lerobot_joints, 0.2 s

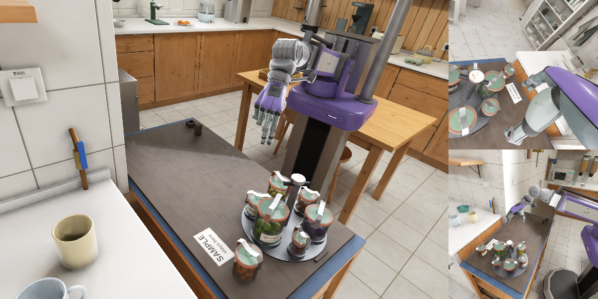R joints -3 103 28 11 -68 -18, 643 82 299, 0 0 -100, 94 35 0, 83, tips 15 -2 122, 24 96 121, 6 97 123, -8 32 78, -18 32 70. Torso joints 702. Base. Camera 1294 390 674, -69 -48 -54, -63 77 11
{"j1.pos": -3.3, "j2.pos": 103.4, "j3.pos": 27.5, "j4.pos": 11.0, "j5.pos": -67.9, "j6.pos": -18.1, "grip.pos": 89, "thumb_x.pos": 14.8, "thumb_y.pos": -1.8, "thumb_z.pos": 122.3, "index_x.pos": 24.0, "index_y.pos": 96.1, "index_z.pos": 121.4, "middle_x.pos": 6.3, "middle_y.pos": 96.7, "middle_z.pos": 122.9, "ring_x.pos": -8.4, "ring_y.pos": 31.7, "ring_z.pos": 78.1, "little_x.pos": -18.1, "little_y.pos": 32.4, "little_z.pos": 70.4, "t1.pos": 702.4, "forward.pos": 0.0, "left.pos": 0.0, "turn_left.pos": 0.0}

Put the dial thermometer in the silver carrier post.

{"done": true}
